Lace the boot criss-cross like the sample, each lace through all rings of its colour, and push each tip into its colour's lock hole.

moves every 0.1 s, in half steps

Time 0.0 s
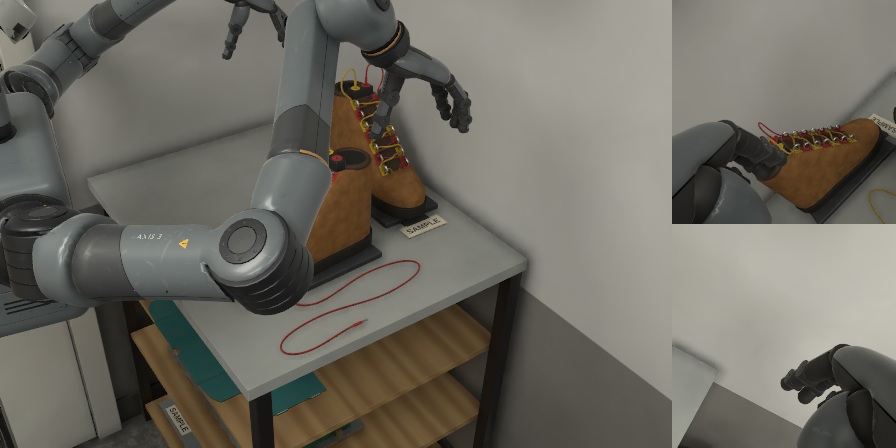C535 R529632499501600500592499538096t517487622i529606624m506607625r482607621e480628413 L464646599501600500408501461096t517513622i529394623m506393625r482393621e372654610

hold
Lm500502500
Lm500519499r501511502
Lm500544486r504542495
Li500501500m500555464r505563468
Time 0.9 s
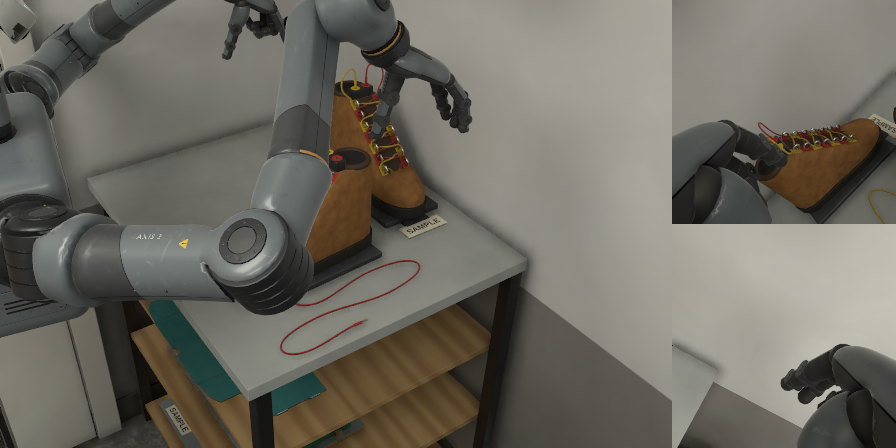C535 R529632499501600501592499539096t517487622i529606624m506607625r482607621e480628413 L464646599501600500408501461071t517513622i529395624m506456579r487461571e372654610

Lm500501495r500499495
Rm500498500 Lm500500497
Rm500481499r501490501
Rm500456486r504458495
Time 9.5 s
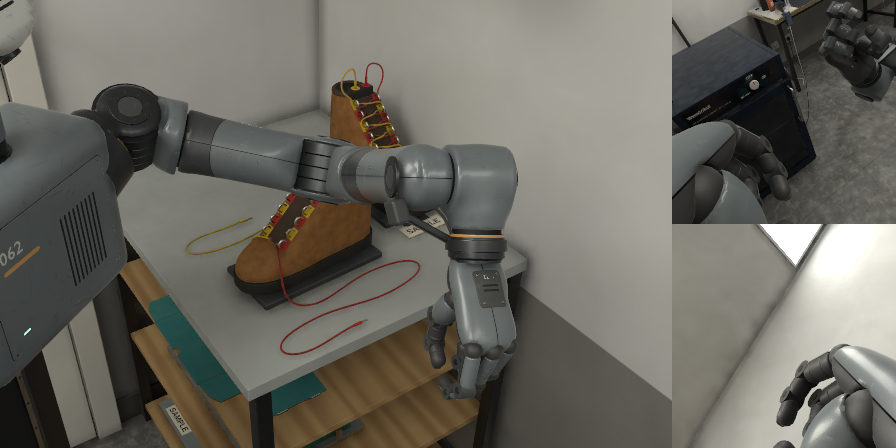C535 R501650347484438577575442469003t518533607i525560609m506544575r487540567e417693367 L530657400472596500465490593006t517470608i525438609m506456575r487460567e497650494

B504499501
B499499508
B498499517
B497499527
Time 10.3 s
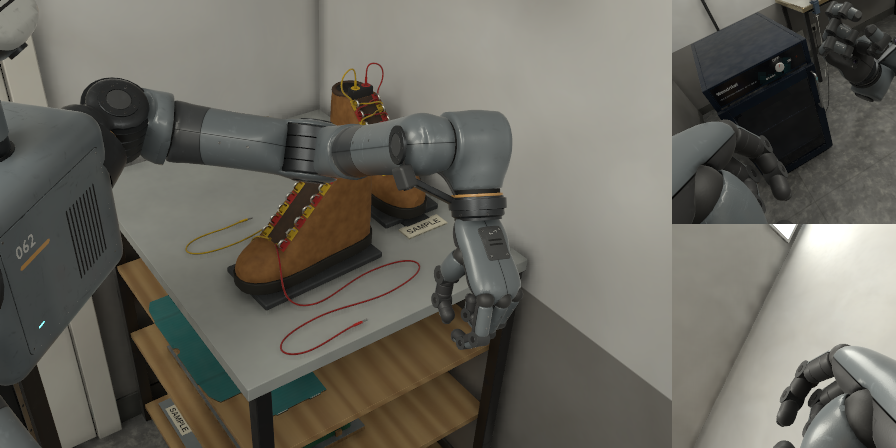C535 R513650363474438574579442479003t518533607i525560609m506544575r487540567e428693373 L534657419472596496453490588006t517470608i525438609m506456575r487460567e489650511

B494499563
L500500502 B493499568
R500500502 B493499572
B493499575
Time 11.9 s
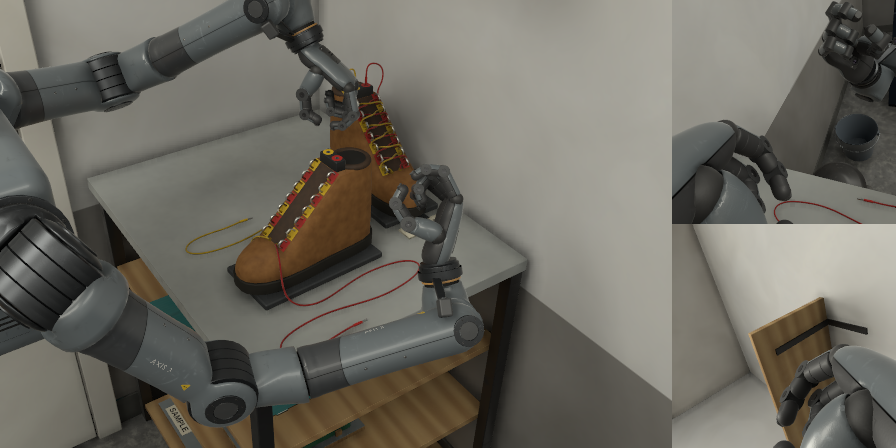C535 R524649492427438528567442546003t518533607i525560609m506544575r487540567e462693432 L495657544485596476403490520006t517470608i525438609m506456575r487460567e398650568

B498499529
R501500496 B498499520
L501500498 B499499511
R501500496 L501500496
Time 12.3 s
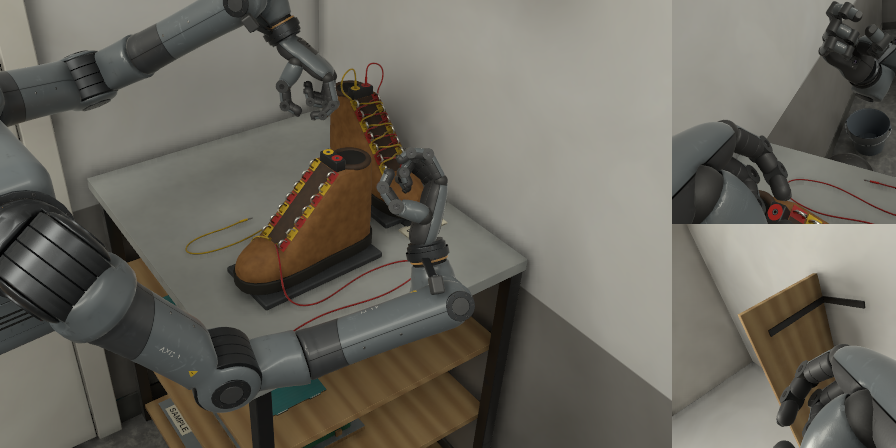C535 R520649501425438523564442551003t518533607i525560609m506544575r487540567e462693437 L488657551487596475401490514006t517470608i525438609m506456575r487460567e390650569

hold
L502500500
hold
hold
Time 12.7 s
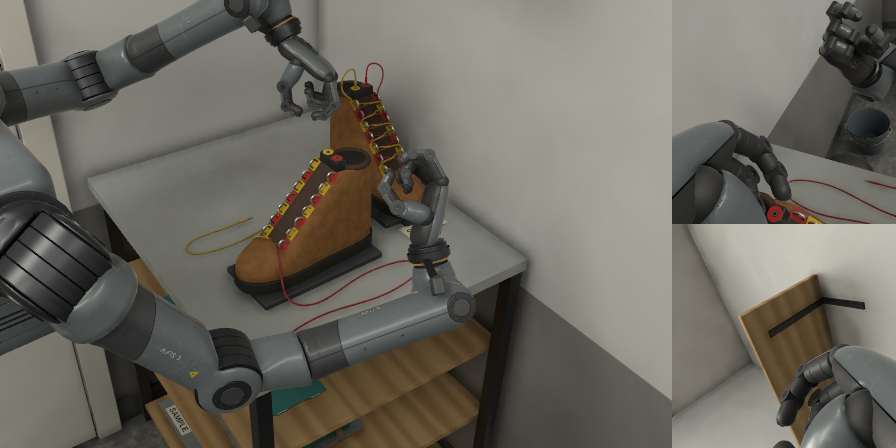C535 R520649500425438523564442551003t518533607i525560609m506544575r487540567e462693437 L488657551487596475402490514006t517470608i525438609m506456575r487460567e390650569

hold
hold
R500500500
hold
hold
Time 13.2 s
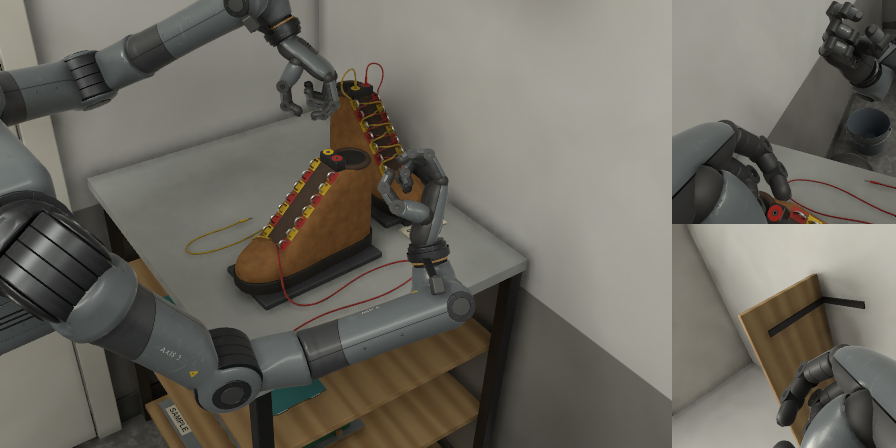C535 R520649500425438523564442551003t518533607i525560609m506544575r487540567e462693437 L488657551487596475402490514006t517470608i525438609m506456575r487460567e390650569

R500506484494504493500 L506504484500502498500 B500500500
R504516466486510485500 L516512463501504496500
R509536444475518475500 L528528436501506496500
R510556430467528467500 L537546415503510495500
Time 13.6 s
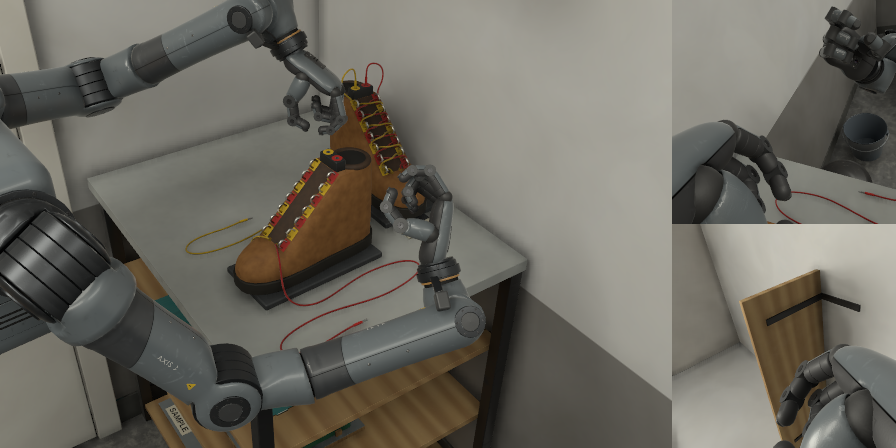C535 R521654494421449535561440552003t518533607i525560609m506544575r487540567e463694430 L491660544488596476402492517006t517470608i525438609m506456575r487460567e393652567

R507574435462536464500 L536568413503510495500
R504584448460540464500 L531586423505510495500
R498586459459542467500 L524602437505508497500
R495584464459544469500 L520610446506506499500
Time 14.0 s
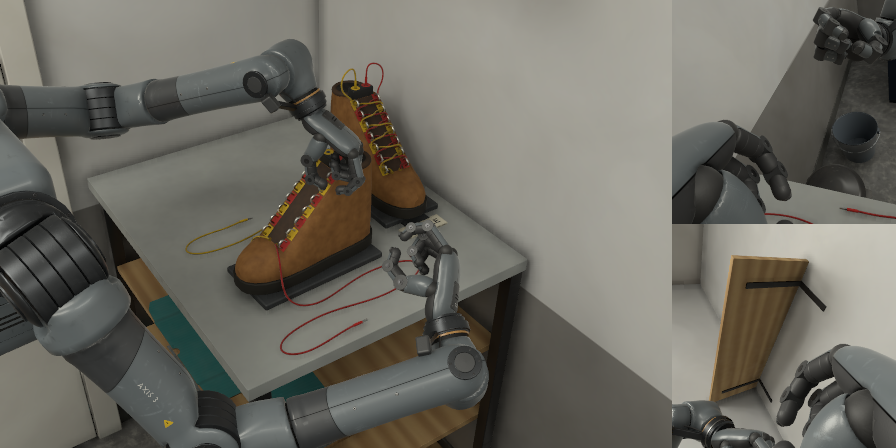C535 R522676482431490571561440552003t518533607i525560609m506544575r487540567e458698413 L500682525489598481403494524006t517470608i525438609m506456575r487460567e397660560

R493584465460544471500e444518429 L519614450508506498500
R493584465457542469500 L517614453510506498500
R491584465457538467500 L515616451511506495500
R490580467459532469500 L515616453513506493500
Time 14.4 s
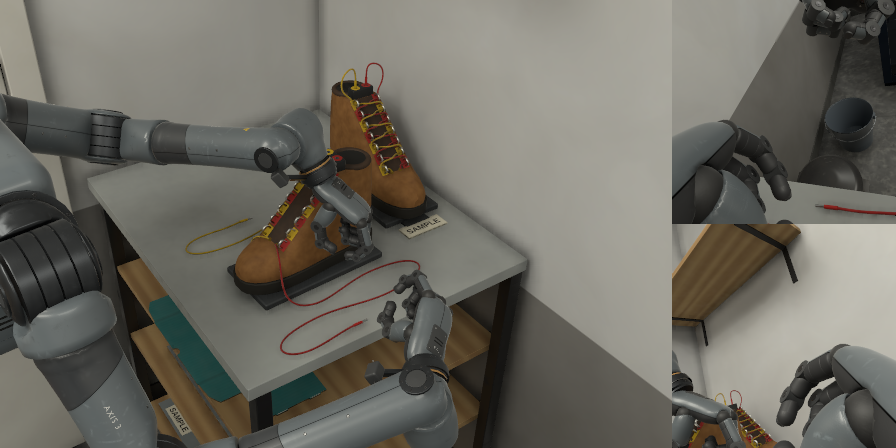C535 R522696474458530586563441551003t518533607i525560609m506544575r487540567e445701398 L504707515490599489404493529006t517470608i525438609m506456575r487460567e399669553

R489566474467524475500 L513614454514508488500
R493546481477516481500 L513608454513510486500
R498524490487508491500 L509586463511508487500
R500508498495502497500 L506558476508506490500
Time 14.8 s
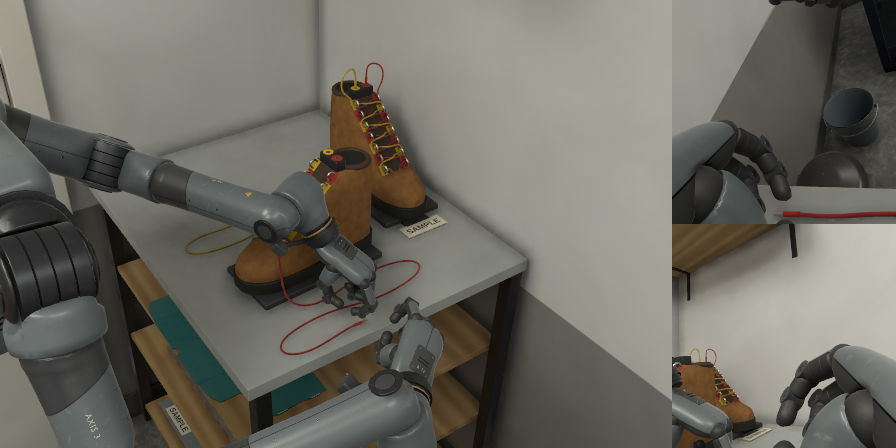C535 R521705471471546584562442553003t518533607i525560609m506544575r487540567e437702393 L506727506497600498406498534006t517470608i525438609m506456575r487460567e400677544

L503532489504504493500
R499500502500500500500
hold
L500500500
L500500500
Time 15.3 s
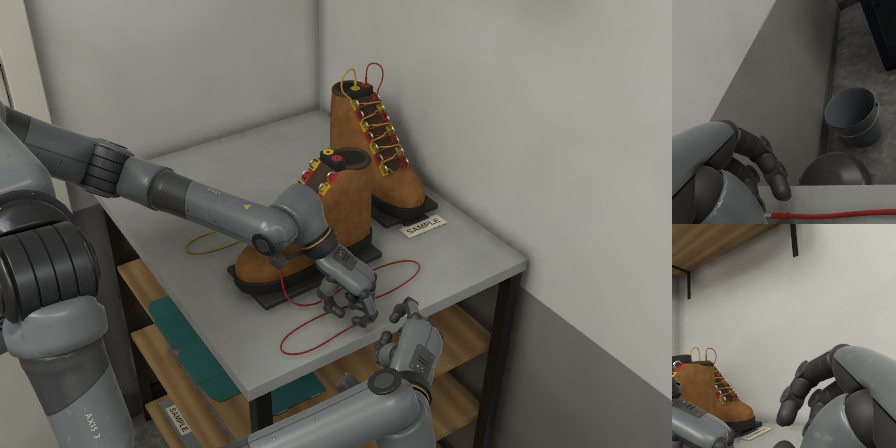C535 R521705471472547584561442553003t518533607i525560609m506544575r487540567e437702393 L507731505500600500407500536006t517470608i525438609m506456575r487460567e400679543

hold
L502500501
L514508505500498500500
L525514508
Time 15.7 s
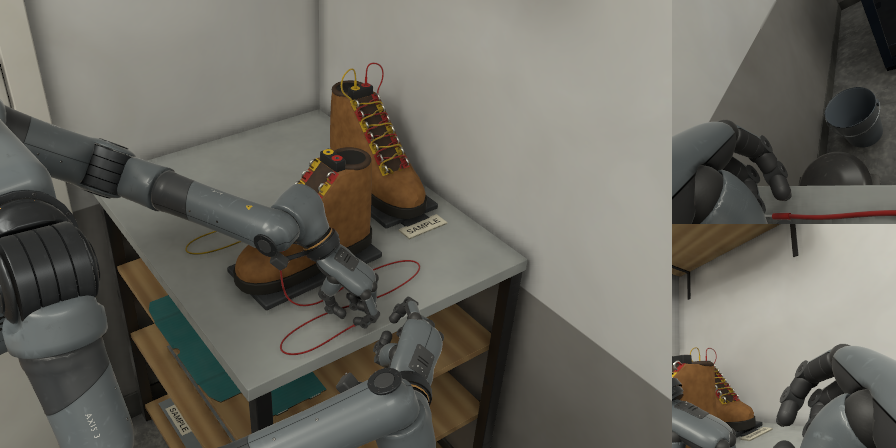C535 R521705471472547584561442553003t518533607i525560609m506544575r487540567e436702393 L508732505500600500406500535006t517470608i525438609m506456575r487460567e401678542

L518512506
L507506502
L500506500
L498510500
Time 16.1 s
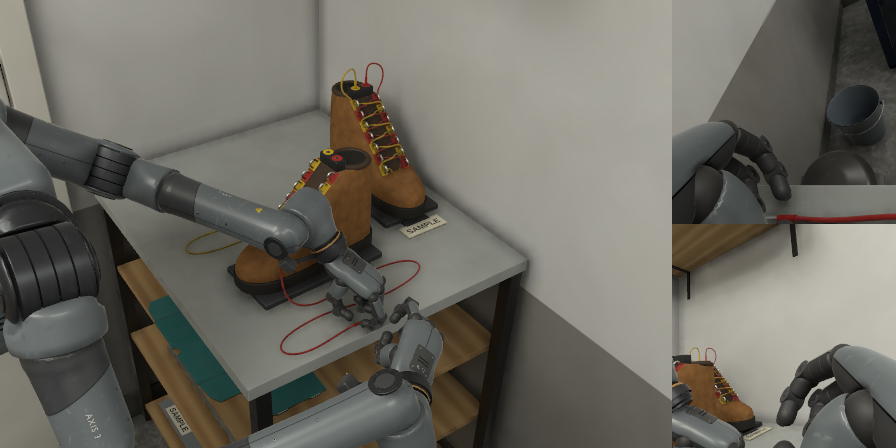C535 R522705471472547584561442553003t518533607i525560609m506544575r487540567e436702393 L511734506500600500406500535006t517470608i525438609m506456575r487460567e402678540

hold
L500504500
hold
hold
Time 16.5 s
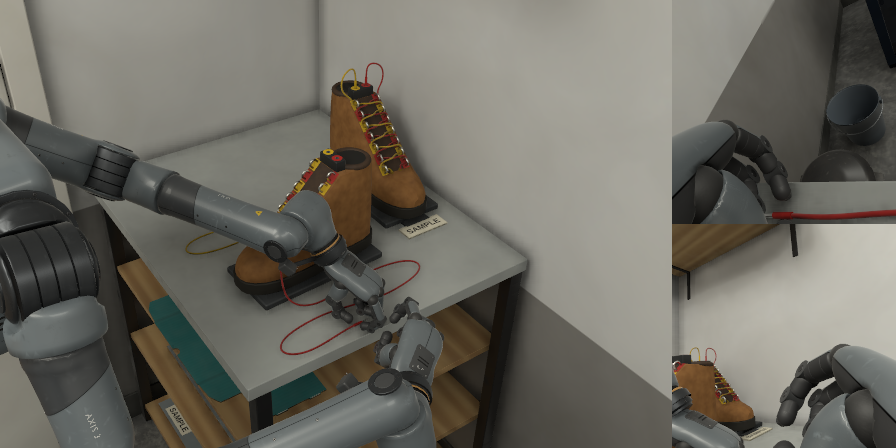C535 R521705471472547584561442553003t518533607i525560609m506544575r487540567e437702393 L511735506500600500406500535006t517470608i525438609m506456575r487460567e402678540

L500500500
hold
hold
L500500500
L500502500
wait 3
L500502500
hold
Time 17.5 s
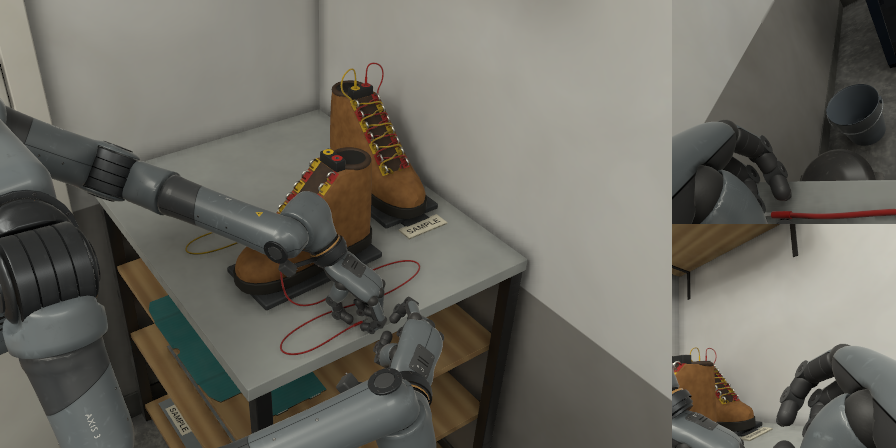C535 R521705471472547584561442553003t518533607i525560609m506544575r487540567e437702393 L511736506500600500406500535006t517470608i525438609m506456575r487460567e402678539

L498502500
hold
hold
L500502500
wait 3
L500502498500502500500
Lt500495500i500505500
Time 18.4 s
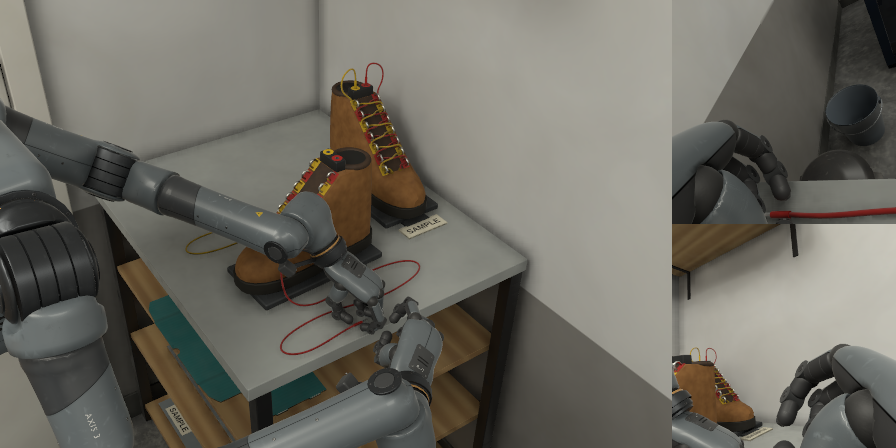C535 R521705471472547584561442553003t518533607i525560609m506544575r487540567e436702393 L511736506500600500407500536006t517469607i525438609m506456575r487460567e402678539

hold
Li500505500
Lt500497500i500505500
Li500505500
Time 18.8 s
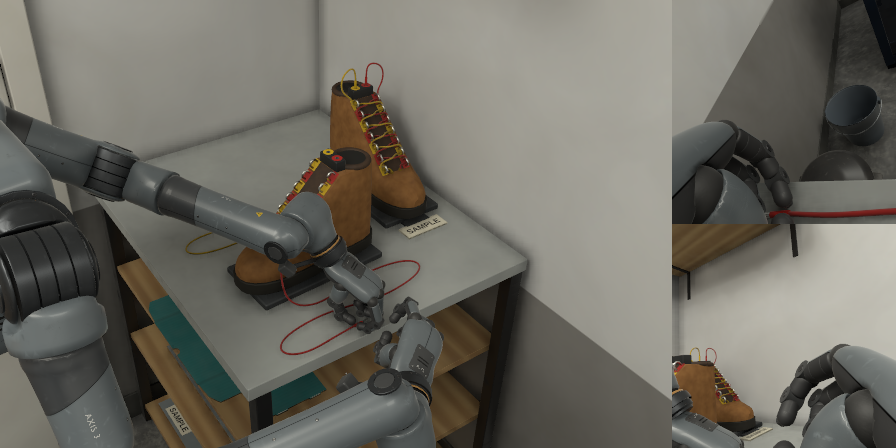C535 R521705471472547584561442553003t518533607i525560609m506544575r487540567e436702393 L511736506500600500407500536000t517464607i525445609m506456575r487460567e402678539

Lt500498500i500505500
Lt500497500i500504500
Lt500501500i500500499
Lt500498499i500502498m500500499r500500499
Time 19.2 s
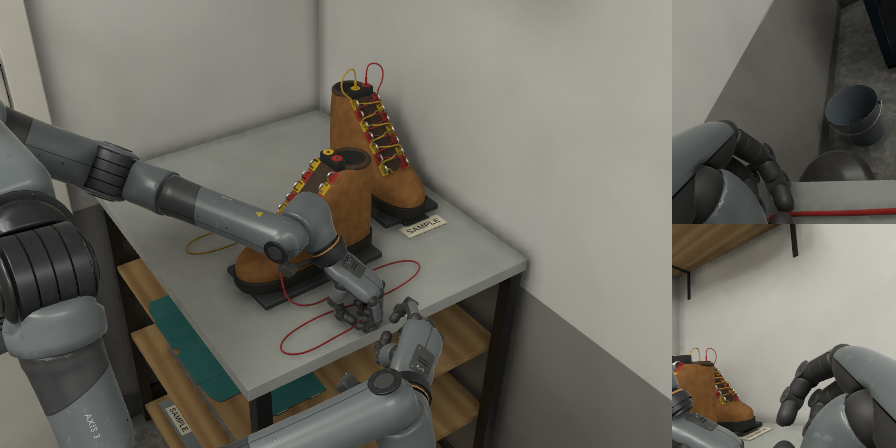C535 R521705471472547584561442553003t518533607i525560609m506544575r487540567e437702393 L511736506500600500407500536000t517463607i524447609m506456575r487460567e402678539

Lt501496498i500504497m500500497r500500497
L500500500t501494498i500506497
Lt501495498m500500497r500500497
Lt501494498m500500497r500500497
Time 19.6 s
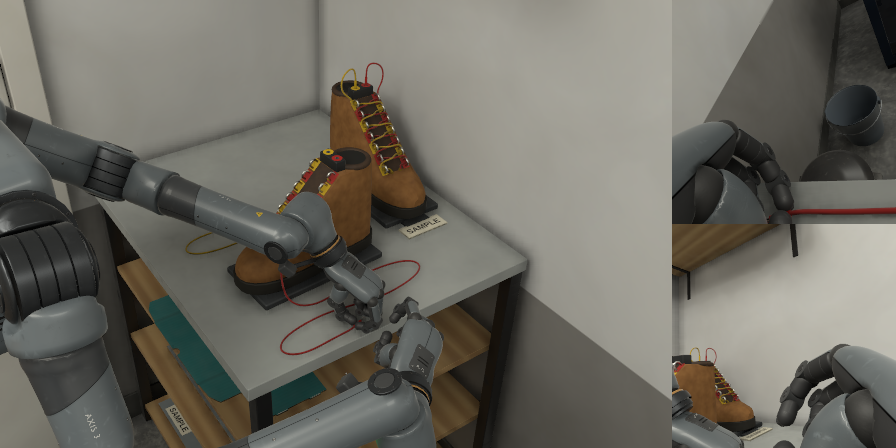C535 R521705471472547584561442553003t518533607i525560609m506544575r487540567e437702393 L511736506500600500407500536000t517462607i524448609m506456571r487460563e402678539

Li499507497m500500497r500500497
Li499507496m500500497r500500497
hold
Lm500500497r500500497
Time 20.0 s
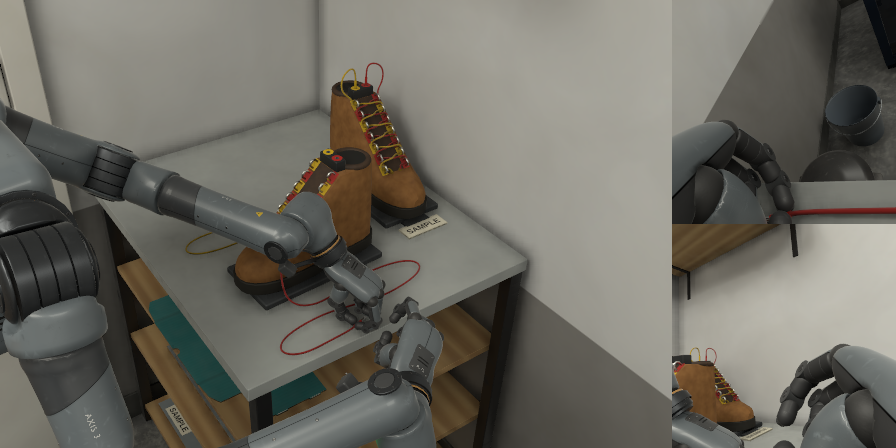C535 R521705471472547584561442553003t518533607i525560609m506544575r487540567e437702393 L511736506500600500407500536000t517462607i524448609m506456568r487460560e402678539

hold
Lm500500497r500499498
hold
hold
Lm500499499r500499499
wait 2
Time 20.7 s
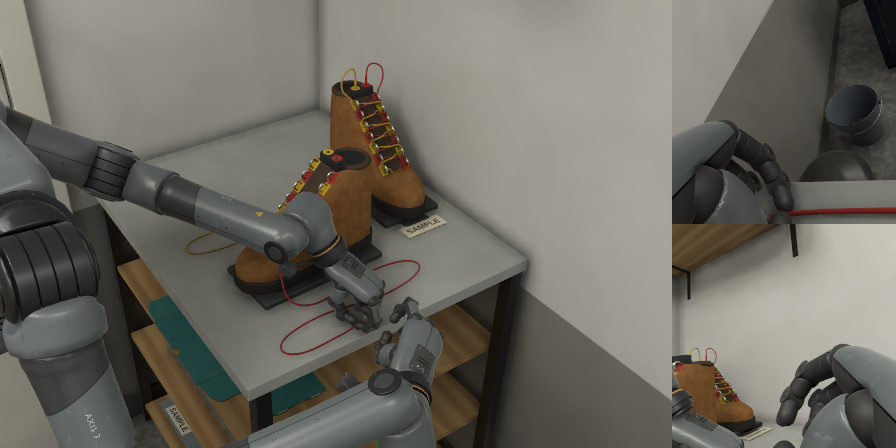C535 R521705471472547584561442553003t518533607i525560609m506544575r487540567e437702393 L511736506500600500407500536000t517462607i524448609m506455564r487458557e403678539

hold
hold
hold
hold
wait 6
